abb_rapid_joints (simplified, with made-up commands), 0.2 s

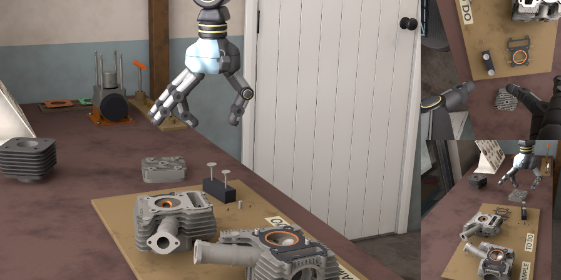R joints 12 33 -1 108 1 40 -28, 673 -140 181, -1 0 -100, 97 25 -1, 65, tips 0 -46 172, 30 124 157, 0 42 173, -30 124 157. Torso joints 550. Camera 621 1205 540, 4 -96 -29, -100 -4 1
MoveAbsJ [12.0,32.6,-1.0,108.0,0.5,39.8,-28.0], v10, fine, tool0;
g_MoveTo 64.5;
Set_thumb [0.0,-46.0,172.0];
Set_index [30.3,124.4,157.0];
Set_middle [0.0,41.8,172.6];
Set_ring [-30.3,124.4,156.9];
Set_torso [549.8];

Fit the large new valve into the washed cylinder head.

MoveAbsJ [12.1,34.2,-0.9,108.2,0.5,38.0,-28.0], v100, fine, tool0;
g_MoveTo 47.0;
Set_thumb [0.0,-35.0,158.0];
Set_index [30.3,124.5,156.9];
Set_middle [0.0,31.8,160.6];
Set_ring [-30.3,124.5,156.8];
